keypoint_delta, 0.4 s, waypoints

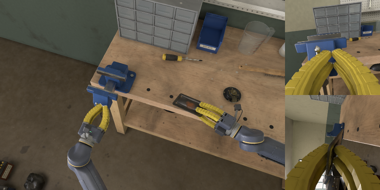R 232 889 409, -78 8 62, 8 100 -3, 2. L -174 914 427, 37 -7 93, 93 0 -37, 0. Camera 1007, -1 88 47, 100 1 0

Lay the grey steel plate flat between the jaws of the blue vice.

R461482546465499438464490440 L500500500504500499496500502
